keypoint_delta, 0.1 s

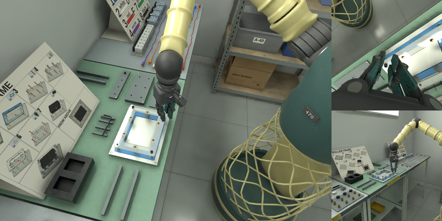R 38 641 509, 1 100 0, -90 1 -44, 18. Base. Camera 1568, 5 77 63, 100 -6 0

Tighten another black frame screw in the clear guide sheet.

R505500504487501512508500486 B500500500
